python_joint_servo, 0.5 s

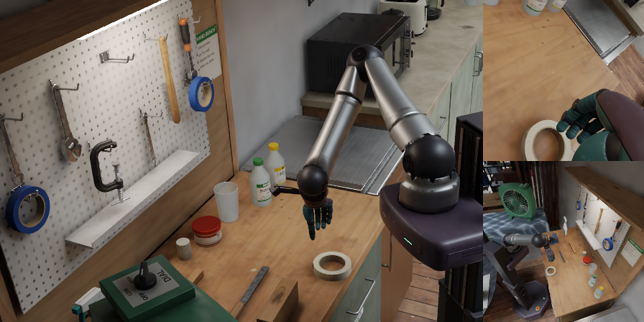R joints 90 68 56 130 72 -79 -24, 254 -263 172, 2 9 -100, -43 -90 -9, 38, tips 15 20 125, 21 73 125, 4 73 125, -12 74 122, -27 76 109. Torso joints 942. Camera 785 1158 1213, -21 -86 -47, -96 28 -9
arm.servo_j([1.562, 1.180, 0.978, 2.265, 1.261, -1.383, -0.411])
arm.gripper.move(0.038)
arm.move_thumb(0.015, 0.020, 0.125)
arm.move_index(0.021, 0.073, 0.125)
arm.move_middle(0.004, 0.073, 0.125)
arm.move_ring(-0.012, 0.074, 0.122)
arm.move_little(-0.027, 0.076, 0.109)
torso.move(0.942)

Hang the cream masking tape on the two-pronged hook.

arm.servo_j([1.425, 1.381, 0.770, 2.165, 1.187, -1.462, -0.283])
arm.move_index(0.021, 0.074, 0.126)
arm.move_middle(0.004, 0.073, 0.126)
arm.move_little(-0.027, 0.075, 0.109)
